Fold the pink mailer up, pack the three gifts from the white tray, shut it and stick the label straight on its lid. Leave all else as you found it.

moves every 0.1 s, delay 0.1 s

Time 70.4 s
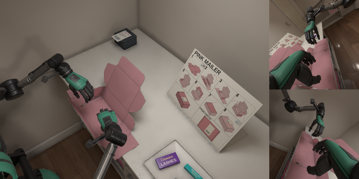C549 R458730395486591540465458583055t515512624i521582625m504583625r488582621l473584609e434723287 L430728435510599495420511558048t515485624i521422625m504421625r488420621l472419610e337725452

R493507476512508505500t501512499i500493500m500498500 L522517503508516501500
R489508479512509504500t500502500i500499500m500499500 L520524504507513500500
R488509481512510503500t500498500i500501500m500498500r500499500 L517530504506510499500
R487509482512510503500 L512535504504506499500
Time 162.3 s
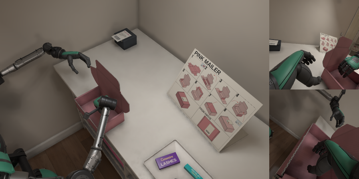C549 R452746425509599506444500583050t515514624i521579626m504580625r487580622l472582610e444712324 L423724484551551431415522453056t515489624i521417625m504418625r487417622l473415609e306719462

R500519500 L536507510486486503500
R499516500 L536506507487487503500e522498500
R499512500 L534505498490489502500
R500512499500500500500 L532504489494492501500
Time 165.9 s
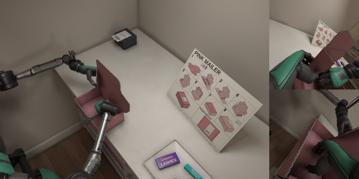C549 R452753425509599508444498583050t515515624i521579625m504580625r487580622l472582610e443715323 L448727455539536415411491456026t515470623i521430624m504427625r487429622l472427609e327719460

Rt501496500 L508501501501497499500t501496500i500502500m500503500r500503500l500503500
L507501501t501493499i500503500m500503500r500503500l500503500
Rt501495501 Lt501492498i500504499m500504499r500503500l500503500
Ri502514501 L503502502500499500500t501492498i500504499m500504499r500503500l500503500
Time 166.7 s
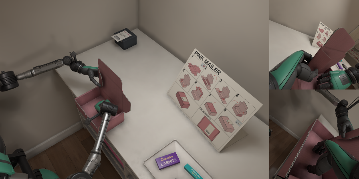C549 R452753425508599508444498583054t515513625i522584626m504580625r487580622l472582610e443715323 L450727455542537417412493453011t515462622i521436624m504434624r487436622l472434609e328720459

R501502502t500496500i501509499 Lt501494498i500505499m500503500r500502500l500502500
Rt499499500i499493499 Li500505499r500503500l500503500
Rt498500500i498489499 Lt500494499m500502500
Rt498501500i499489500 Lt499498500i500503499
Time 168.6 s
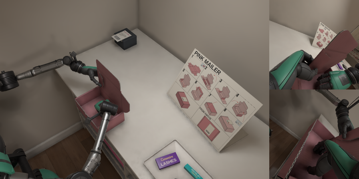C549 R452753426508599508444498583053t513511624i519581625m504578625r487580622l472582610e443715324 L450727455542537417412493452004t515460622i521440624m504440624r488441622l472440609e328720459

Rm500499500
Lt502484494m501503499l500501500
Lm501504499
Lt503484494
Li499509497l500501500
Rt502508500m500501500
hold
L502501499
Lt502490496i500506498m500502499r500502499
Rt502509500 L501501499500501500500t500498500i500501500m500501500r500501500
Lt500501500i500499500m500499500r500499500l500499500
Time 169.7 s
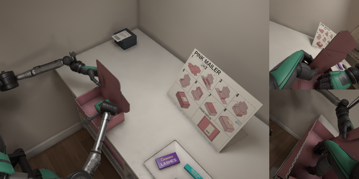C549 R452753426508599508444498583053t513511624i519581625m504578625r487580622l472582610e443715324 L450727455542537417412494452004t515459623i520440624m504440624r487441622l473441609e328720459

Rm500499500 L500501500499501501500t500501500i500498500m500498500r500498500l500498500
L500501500499501501500i500500499m500500499r500500499l500499500
L500501501i500499500m500499500r500499500l500499500
L500502501t501503500i500497500m500496500r500496500l500496500
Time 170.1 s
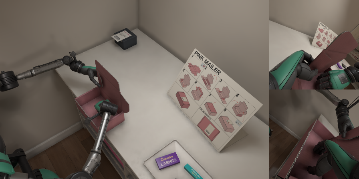C549 R452753426509599507444499583053t513512624i519582625m504578625r487580622l472582610e443715324 L450726455541537417412493454009t514462623i520438624m504438624r487438622l473440609e328720459

Rm500501500 L499502501t501513500i500490500m500490500r501493499l499489500
Rt502507500 L499502502500501501500t501511500i500493500m500494500r500493499l500492500
L498501503t501516501i500490501m500492501r500492500l500490500
L496501504499502501500t501511501i500496501m500497501r500495501
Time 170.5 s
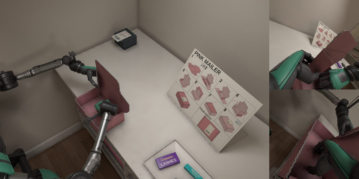C549 R452753426509599508444499583053t513512624i519582625m504578625r487580622l472582610e443715324 L449727455540537416411493454028t515473623i520430625m504430625r488432621l472431609e327720460

Rt502508500 L494502505t501515500i501493501m500493501r500493500l500491500
Rm500499500 L493503507i501496500m500496500r500496500l500495500
Rt502509499 L491503510t501511499i500493500m500493500r500492500l500492500
L486502515t500500501i500496500m500496500r500495500l500496500
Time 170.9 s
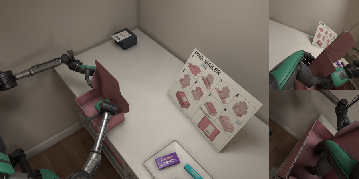C549 R452753426509599508444499583053t513512624i519582625m504578625r487580622l472582610e443715324 L445727458539537415411492456052t516490624i521422625m504423625r488424622l473421610e324720460

L478501522t499500501i500495500m500494500r500493500l500494500
R500514498t502508500m500501500 L470501524501500500500t499498501
R500511498t502506500i502495500 L466501523502500499500
R500503498 L467502516505502497500
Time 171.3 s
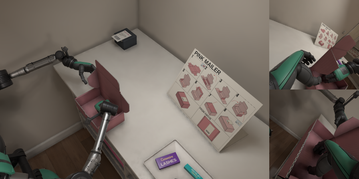C549 R452753425508599508444498583053t513512624i519582625m504578625r487580622l472582610e443715324 L433727466540538416411493455057t515490625i521418625m504417625r487417622l473415610e315719462

R500489498 L475501508508505495500
R500473498 L482500499512508494500
R501456498t500497500i500501500m500502500 L487499494514509492500e491498500
R503454494501500501500 L488499492515509491500t500499500i500501500m500501500r500501500
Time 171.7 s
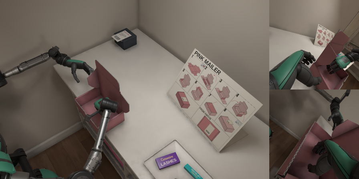C549 R452746425508599507444499583045t515518624i521578625m504578625r487580622l472582610e444714324 L425728468536545419408505461057t515490625i521417625m504417625r487417622l473415610e310720462

R504468493m500501500 L492500494510507494500
hold
R501499499500499501500
L501501500500500500500
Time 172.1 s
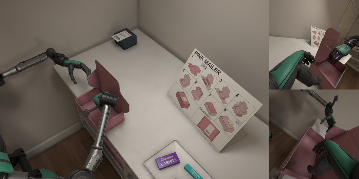C549 R453735423507599508443497582050t515514624i521579625m504580625r487580622l472582610e446709323 L422728467534552422406516470055t515489625i521418625m504418625r488418622l473415610e308719462

R500500500 L500500500
hold
R502495496501500501500 L498499499502501499500
R506487489502500503500 L496499497507504496500
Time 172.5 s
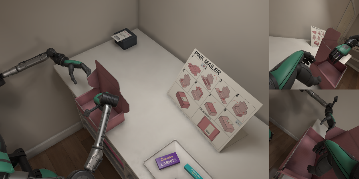C549 R453735423506599508443497582051t515514624i521579625m504580625r487580622l472582610e446709323 L422728467534552422406516470055t515489625i521418625m504418625r488418622l473415610e308719462

R514485477505499506500t500499500i500501500m500501500r500501500l500501500 L493499494511506494500
R522490464507498510500 L491499492514508492500
R528495455508498512500t500498500i500502500m500502500r500502500l500502500 L490500491515509491500t500499500l500501500
R529497454508498513500 L489500491516510491500
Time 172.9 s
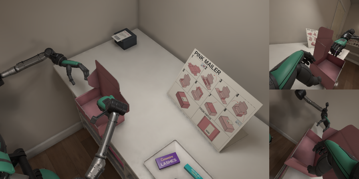C549 R461730410494598517443482580052t514513624i521580625m504581625r487581622l472583610e446711312 L419728464533563429406531484055t515489625i521418625m504418625r488418622l473415610e305720461

R526498461507501513500 L489500491516510491500
R522498471505504514500 L489500492516510491500
R518497481503508514500 L489500492516510491500t500497500i500502500m500501500r500501500
R514497490501511513500 L489500492516510491500t500493500i500504500m500502500
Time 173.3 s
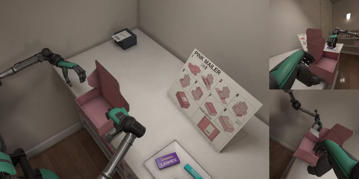C549 R470728398477594527452465581054t514512624i521581625m504582625r487582622l472584610e445712304 L414728461533573441411545506054t515488625i521419625m504418625r488418622l473416610e302721460

R511497495499512513500t501499500l500501500 L489500491515510491500t500499500i500501500m500501500
R510497496499513513500 L489500491515510491500t500502500
R511497495499513513500e499499491 L489500491515509491500t500503500r500501500l500501500e490498500
R511497495499513514500 L489501491515509492500
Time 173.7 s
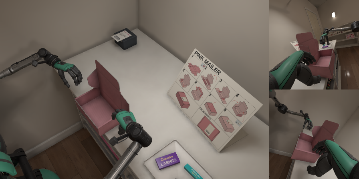C549 R473727396466589530472460587055t515512624i521581625m504582625r487582622l472585610e445713302 L410728459535580452418552526051t515486625i521420625m504419625r488418622l473416610e300721459

R511496495500513514500 L489500491515509492500
R510497496500514514500 L491500491514508493500
R511497495499514513500 L496500488513506496500t500497500i500502500m500501500r500501500l500501500
R511497495499514513500 L505500483511501501500t500492499i500504499m500502499
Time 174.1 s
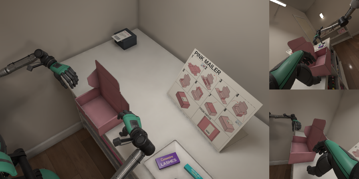C549 R478725394454580538500457590055t515512624i521581625m504582625r487582622l472585610e444714298 L407729455540585466429552547051t515486625i521420625m504419625r488419622l473417610e295720459

R511497495500514514500 L516499478510497507500t500499500i500501500m500501500
R510497495500514514500 L525498474508492512500
R510498494499513514500i500501500m500501500r500501500 L530497473508490514500t500503500m500501500r500501500l499501500
R510497495499513513500 L531498472507489514500
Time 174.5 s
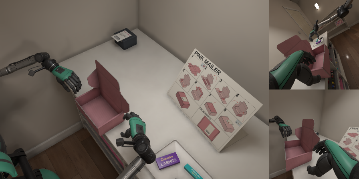C549 R482724393448572546523460589055t515512624i521581625m504582625r487582622l472585610e442714294 L414729447531593479420537548048t515484625i521421625m504420625r488420622l473418610e299718462

R510497495500513513500 L531498472507489514500
R510497495500513513500 L531498472508488514500
R510497496500513513500 L534501473508489512500
R511498499500513513500 L538506474508490508500
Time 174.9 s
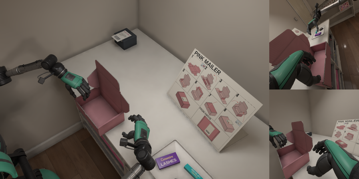C549 R486722391444561557549468581056t515511624i521582625m504583625r487583622l472585610e440715289 L427729435512599495408513536048t515485624i521421625m504422625r488421622l472419610e323715463

R512500507500513513500e500498497 L539516479508493505500
R515503516500513513500 L537526486507495502500
R517504524500513513500 L530535493505497500500
R518506530501513513500 L519539499
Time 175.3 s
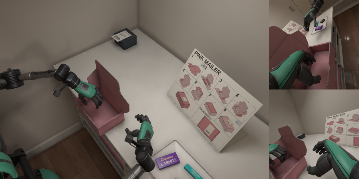C549 R493723397445550567568479571056t515511624i521582625m504583625r487583622l472585610e441715291 L442738429507600505405505529048t515485624i521421625m504422625r488421622l472419610e338717458

R517506533501513513500 L509539502
R516506534500513513500 L503535502501500499500
R510505535500511511500 L501527501
R500504535500509508500 L500520500
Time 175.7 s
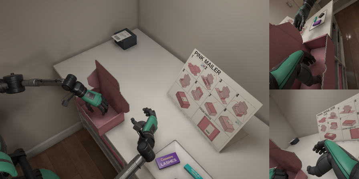C549 R499724409448541575580492559056t515511624i521582625m504583625r487583622l472585610e443716299 L445751429508599507405505529048t515485624i521421625m504422625r488421622l472419610e338720455

R492503531500506504500 L499515500
R489501523e501499506 L498516500
R492501515e501499503 L499517501
R497501507500500500500e501499500 Lt502500501
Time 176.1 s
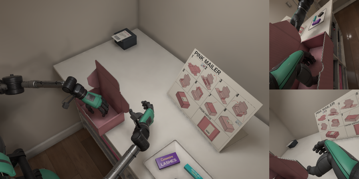C549 R496725420451538579584496554056t515512624i521582625m504583625r487583622l472585610e443716305 L445752429508599507405506529048t513485623i521421625m504422625r488421622l472419610e337722454

Rt500499500 Lt503500501
Rt500499501i500501501
Lt504499502
hold
R502501502t501499500
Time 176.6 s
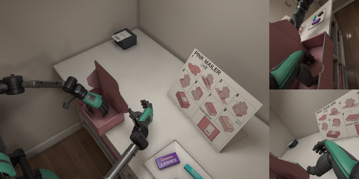C549 R495725420451537579584496554057t515511625i521583626m504583625r487583622l472585610e443716305 L445752429507599508404505529048t513485624i521421625m504422625r488421622l472419610e338721454

R503502503 Lt504500501
Lt505500501
hold
Rt500501500
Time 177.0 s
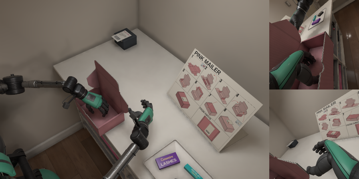C549 R495725421451538579584496554058t515510625i521583626m504583625r487583622l472585610e443716306 L445752429507599508405505529048t514485625i521421625m504422625r488421622l472419610e338721454

Lt505500501
hold
R498502499500499501500
R493504496499498501500 Lt506500501
R485507492498495502500
R477509490498492503500t500499500
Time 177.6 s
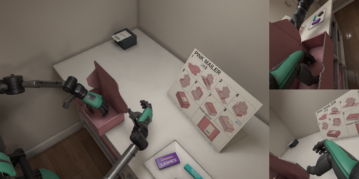C549 R494726420450537578583496555056t515512625i521583626m504583625r487583622l472585610e443716305 L445752429507599508405505529048t514485625i521421625m504422625r488421622l472419610e338721454

R471511493497489505500
R468511500496486505500t499498500i500498500m500499501r500499500l500499500 Lt506499500
R471507509496486505500m500499500
R475503515497487504500t499499500m500498500r500498500
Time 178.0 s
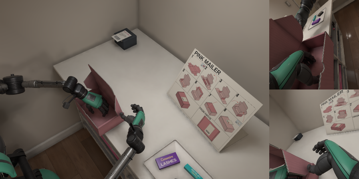C549 R482729416438537569575503566052t516516624i521583626m504583625r487583622l472585610e442718301 L445752429507599508405505529048t514485625i521421625m504422625r488421622l472419610e338721454

R482499517498491503500m500499500r500496500l500496500
R489497515499495502500t501508499i500497499m500498499r500494500l500494500 Lt506499501
R494495512499498501500t502514498i500493499m500496499
R496496512t502517497i500492499m500495499
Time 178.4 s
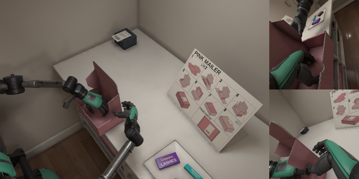C549 R473729422427536558564509576047t514518624i521580625m504580625r487578622l472580610e443717308 L445752429507599508405505529048t515485624i521421625m504422625r488421622l472419610e338721454

R497497513t503518496i500490499m500494499r500497500l500497500
R497498514m500495500r500496500l500497500 Lt507499501
R498498514t502513497i500490499m500494500r500496500l500496500
R500499513500501500500t501508499i500491499m500495500r500495500l500495500e502497506
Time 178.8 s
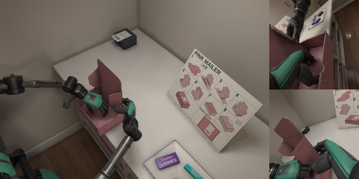C549 R471727426427536558564509576027t515532622i521573625m504574624r487575622l472577610e443717310 L445752429507599508405505530048t515485624i521421625m504422625r488421622l472419610e338721454

R501500510501502499500t501507499i500491499m500495500r500495500l500495500e502497503
R501500508501503499500t502508498i500492498m500495499r500495500l500495500
R502500507t502510497i500493498m500495499r500495500l500495500
R503501506500502500500t502510497m500495499r500496500
